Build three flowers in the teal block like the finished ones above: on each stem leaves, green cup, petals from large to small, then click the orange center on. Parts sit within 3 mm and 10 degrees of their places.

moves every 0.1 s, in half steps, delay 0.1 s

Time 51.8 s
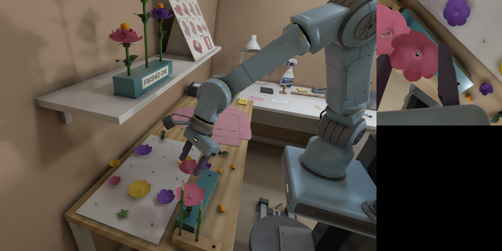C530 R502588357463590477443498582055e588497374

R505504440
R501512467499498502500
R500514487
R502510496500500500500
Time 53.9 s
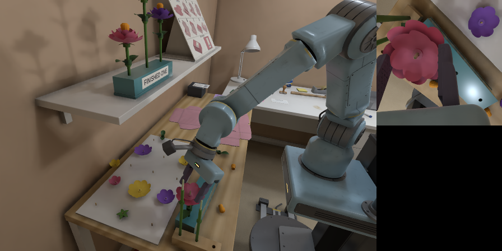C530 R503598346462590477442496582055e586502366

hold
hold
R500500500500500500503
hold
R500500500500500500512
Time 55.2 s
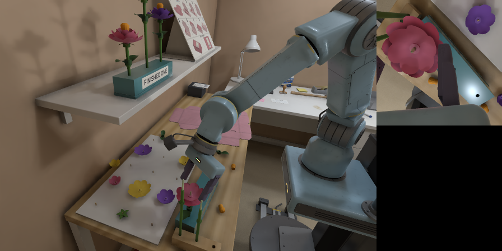C530 R504594348462590477442496582067e587501367

R503462517498508504500
R491470522496514507500
R477482524493518510500
R464494527491522513480
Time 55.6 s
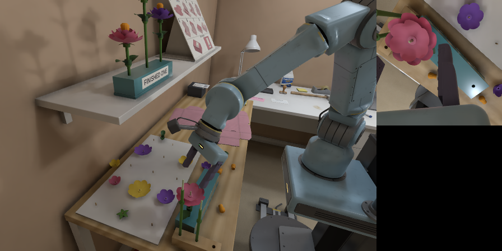C530 R504587352457587478449496586067e592497369

R456506525491526518500
R454512524490530520500
R454518522490530520500
R456524521492528521500
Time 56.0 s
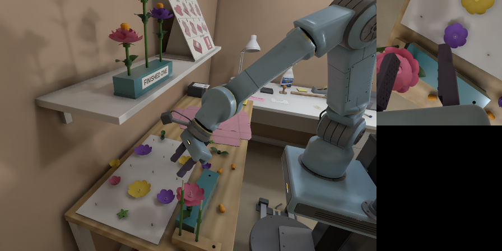C530 R494588357442579483468497595047e588498372

R461528516495528520500e448516559
R462530514496530518500e447524549
R458534513496530518500e447534525
R454542517496532516500
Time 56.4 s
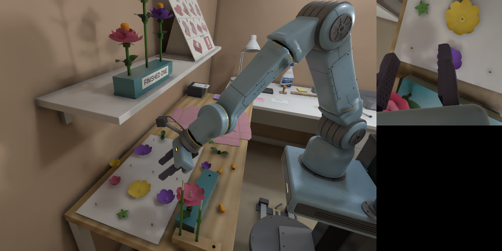C530 R485595361429570495491498600047e578502382

R446546520498534513500
R442546527499532506500
R439542532500530500500
R441536533497528496500
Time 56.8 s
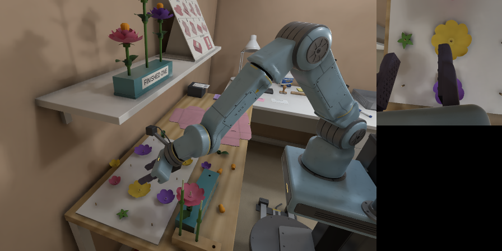C530 R473605366425565512516500599047e567513378

R442534532496526494500
R439534537497524492500
R438538539496526494500
R444540537496526496500
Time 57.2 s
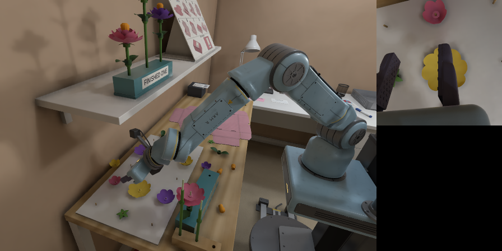C530 R459612374432569525535500594047e558525376

R455540527497518496500
R468530520499508497500
R481522511498502499500
R491512505
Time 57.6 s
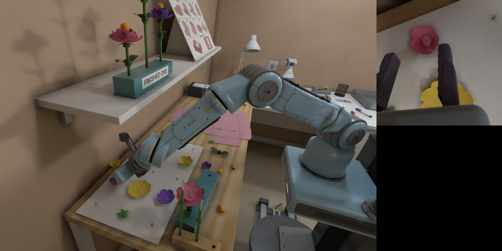C530 R450620380438571532546501589047e548539381

R496506500
hold
hold
hold
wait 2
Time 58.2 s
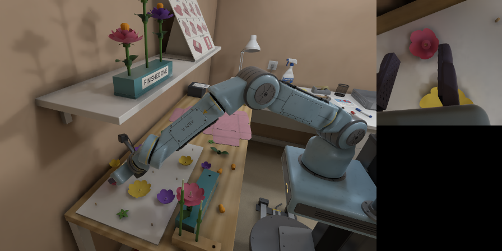C530 R450621380437571531546501589047e547541382

R501500498
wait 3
R494506504
R490516506499502502500
R488522507
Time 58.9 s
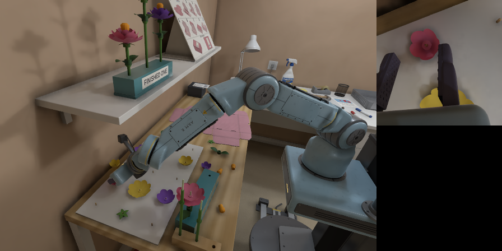C530 R449622380437571531546502589047e547542382

R488520505
R489518504
R492514503
R494508499
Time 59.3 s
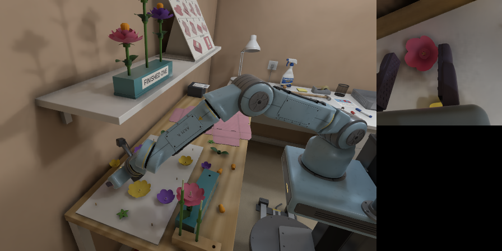C530 R446627381437571531547502588047e545547382

R496504498
hold
hold
R500500500500500500489
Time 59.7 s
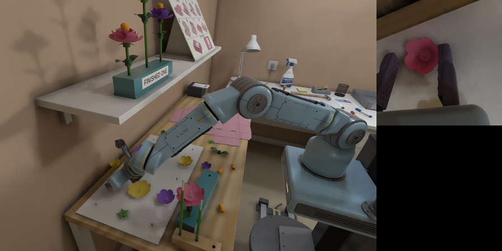C530 R446628381437571531547502588047e544548382

hold
hold
hold
hold
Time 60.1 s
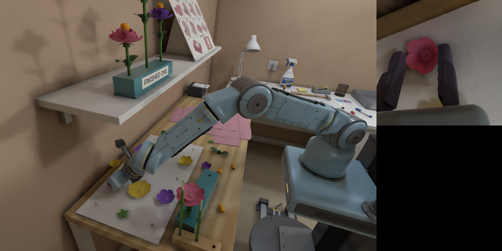C530 R446628381437571531547502588037e544548382

hold
hold
hold
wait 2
R499484502
